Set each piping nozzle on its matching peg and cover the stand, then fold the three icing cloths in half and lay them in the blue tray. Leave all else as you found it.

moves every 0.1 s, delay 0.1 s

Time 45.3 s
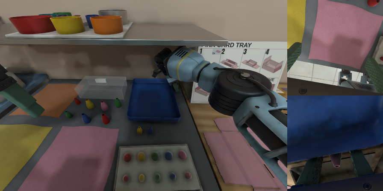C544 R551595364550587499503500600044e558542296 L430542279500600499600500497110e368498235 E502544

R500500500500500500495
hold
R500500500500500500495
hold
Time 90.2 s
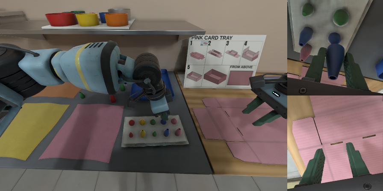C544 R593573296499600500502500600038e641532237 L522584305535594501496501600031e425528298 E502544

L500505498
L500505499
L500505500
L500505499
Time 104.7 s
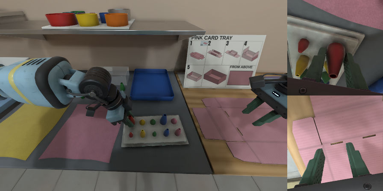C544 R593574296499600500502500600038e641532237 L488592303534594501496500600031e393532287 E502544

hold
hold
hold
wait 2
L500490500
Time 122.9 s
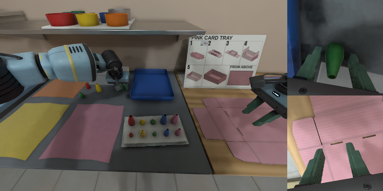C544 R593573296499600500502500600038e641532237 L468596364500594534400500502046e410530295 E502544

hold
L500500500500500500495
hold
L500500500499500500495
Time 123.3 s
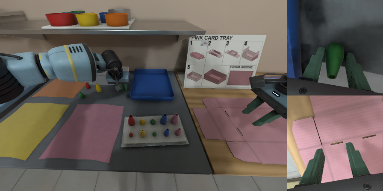C544 R593573296499600500502500600038e641532237 L468596364500594535400500502036e410530295 E502544

hold
L501500500500501500495
L500500500
hold
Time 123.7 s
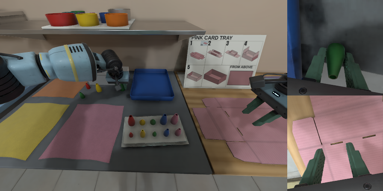C544 R593574296499600500502500600038e641532237 L468596364501594534400500503031e410531295 E502544

hold
hold
L500493496
L500485491
L501477487e493483494
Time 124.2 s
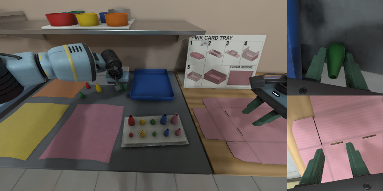C544 R593574296499600500502500600038e641532237 L468594362501594534400500503031e408529294 E502544

L501474483
L501478481500504500500
L502485481500509500500
L505488481500512500500
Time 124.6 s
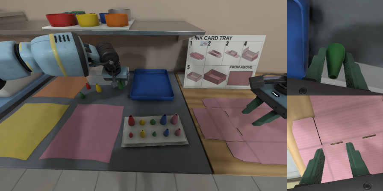C544 R593574296499600500502500600038e641532237 L468585355502594534400500507031e404523291 E502544

L509490481499514500500
L512492481499515500500
L515492481500516500500
L516492481500516500500
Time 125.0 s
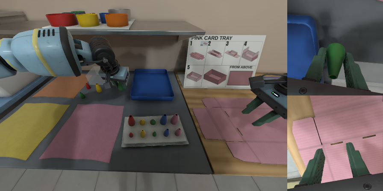C544 R593574296499600500502500600038e641532237 L473580347509594533404500529031e400521289 E502544

L517493481500515500500
L518495482500515500500
L519496482500515500500e503496500
L519496482500515500500
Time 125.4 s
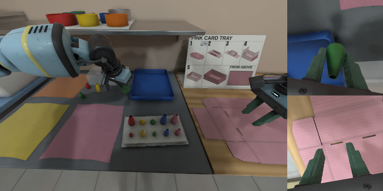C544 R593574296499600500502500600038e641533237 L480578338517594530414499550031e401520289 E502544

L519497482500516500500
L518498482500516500500
L517500482499515500500
L516500483499515500500
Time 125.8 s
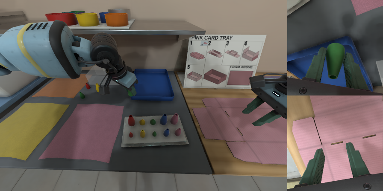C544 R593573296499600500502500600038e641532237 L488576330523594525428499570031e403520289 E502544

L515500483500515500500
L514500483500515500500
L514500483500515500500
L515500484500515500500
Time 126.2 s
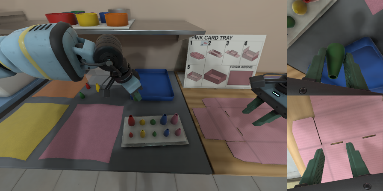C544 R593573296499600500502500600038e641532237 L495576323528594518446500584031e405521291 E502544

L515500484500515500500e507500503
L514500484500515499500e507501503
L514500484500515499500e507502503
L514501483500516500500
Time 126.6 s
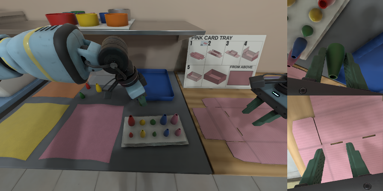C544 R593574296499600500502500600038e641533237 L501576315532594511467500594031e408522292 E502544

L513500484500516500500
L513500485500515500500
L513502485500514500500
L511508487499509500500
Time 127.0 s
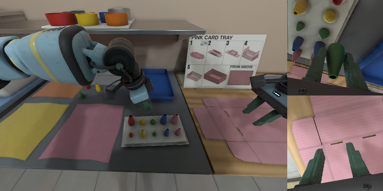C544 R593573296499600500502500600038e641532237 L507576308534594504490500600031e412523294 E502544

L509515489
L507517492500501500500
L504515495
L502508498
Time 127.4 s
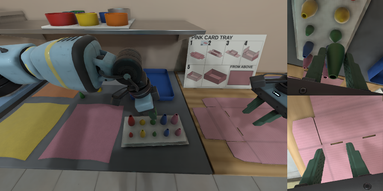C544 R593573296499600500502500600038e641532237 L511582304534594501496500600031e415526295 E502544

hold
L500500500
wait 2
L500502500
L500503500
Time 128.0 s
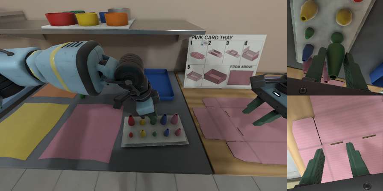C544 R593573296499600500502500600038e641532237 L511584303534594501496500600031e415527295 E502544

L500504500
L500505499
L500506499
L500506500
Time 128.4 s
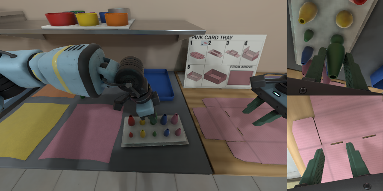C544 R593573296499600500502500600038e641532237 L511586303534594501496500600031e415528296 E502544

L500506501
L500505500
L500505500
L500505500e501499500
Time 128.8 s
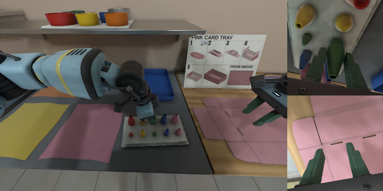C544 R593573296499600500502500600038e641532237 L511588303534594501496500600031e415529296 E502544

L500506500
L500506500
L499506500
L500505500
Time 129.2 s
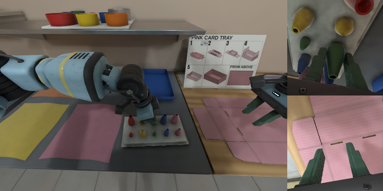C544 R593573296499600500502500600038e641532237 L511591303534594501496500600031e415530296 E502544

L500504500
L500502500
hold
hold
L500501500500500500512
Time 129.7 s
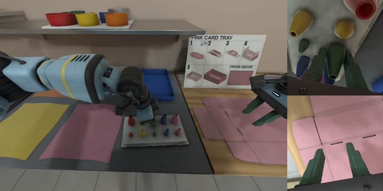C544 R593573296499600500502500600038e641532237 L511592303534594501496500600031e415530296 E502544

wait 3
L500500500
hold
hold
L500490500
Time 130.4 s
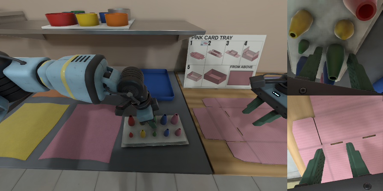C544 R593573296499600500502500600038e641532237 L511592303534594501496500600043e415531296 E502544

L500480500
L499473500
L498471500500499501500
L496478502500495500500
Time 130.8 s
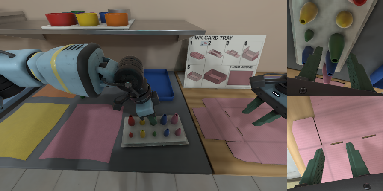C544 R593573296499600500502500600038e641532237 L510582303534594501496500600043e414525295 E502544

L494489504500490500500
L488495508500487500500
L482496513500485500500e484492493
L477497517500485500500e483493492
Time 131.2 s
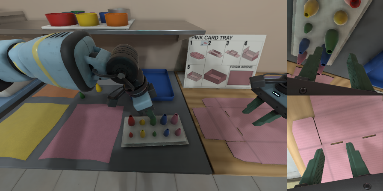C544 R593573296499600500502500600038e641532237 L505578307533594508477500597043e410522293 E502544

L473497519500485500500e480496491
L470498521500485500500
L468497523500485500500
L466498524500485500500
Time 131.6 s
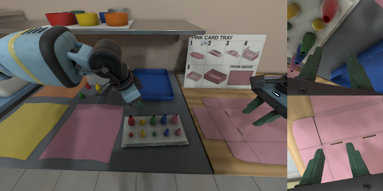C544 R593573296499600500502500600038e641532237 L493577316530594515455500589043e400521289 E502544

L465499524500485500500
L466500524500485500500
L467499524500484500500e485498490
L468499522500485501500
